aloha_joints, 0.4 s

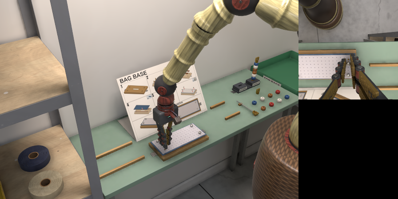R joints -13 20 41 90 0 29 36, 551 119 82, 0 0 -100, 40 92 0, 11. Torso joints 338. Base. Camera 42 965 975, 47 -68 -57, -84 -54 -4
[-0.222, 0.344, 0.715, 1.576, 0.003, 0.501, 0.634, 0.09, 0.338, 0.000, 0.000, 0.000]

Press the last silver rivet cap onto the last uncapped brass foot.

[-0.222, 0.353, 0.718, 1.571, 0.002, 0.494, 0.634, 0.00, 0.338, 0.000, 0.000, 0.000]
